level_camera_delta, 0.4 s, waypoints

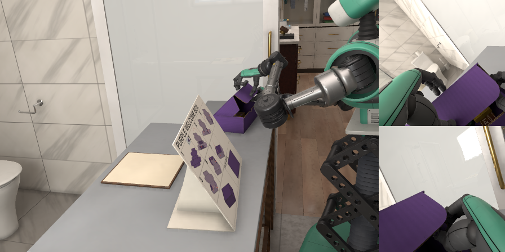R 242 553 1672, -89 36 29, 15 -37 92, 0, tips 19 40 124, 24 55 127, 5 49 122, -10 43 56, -22 42 51. L 216 477 1564, -28 94 19, 77 34 -54, 53, tips 15 -11 125, 24 -80 125, 7 -79 125, -10 -41 66, -22 -39 59. Base. Camera 645, -3 38 93, 100 8 0

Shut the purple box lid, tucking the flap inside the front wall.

R500511502500499497500t500526488i495481492m500495498r500500500l500500500 L487518507501500502494t501495500i500503500m500503500r500500500l500500500 B500500500
